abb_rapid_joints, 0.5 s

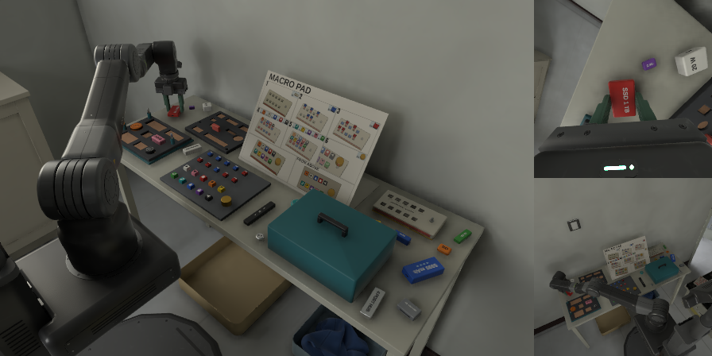R joints -47 85 13 0 82 11, 633 527 30, 0 0 -100, 59 -80 0, 43. Torso joints 450. Base. Camera -116 -669 759, 57 54 -62, 68 -73 -1
MoveAbsJ [-47.3,85.3,12.7,0.0,82.0,10.8], vmax, fine, tool0;
g_MoveTo 43.0;
Set_torso [449.8];
Set_base [0.0,0.0,0.0];

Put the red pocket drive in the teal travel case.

MoveAbsJ [-50.4,71.4,34.3,0.0,74.3,-0.5], vmax, fine, tool0;
g_MoveTo 33.2;
